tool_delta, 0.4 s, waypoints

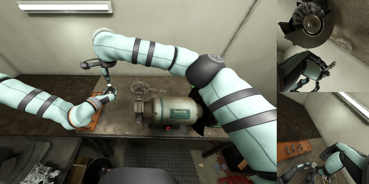R -151 261 371, -4 100 -3, -42 1 91, 28, tips 12 19 104, 18 59 105, 4 59 106. L -150 322 365, -17 10 98, -99 -4 -16, 7, tips 13 -29 104, 18 -48 105, 4 -49 105. Base. Head 2 40. Camera 551, 0 68 73, 100 0 0

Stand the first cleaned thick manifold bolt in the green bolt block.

R498502529501506499501t500500500i500500500m500499499 L500500500500500500493t501485495i499509497m500507497 B500500500
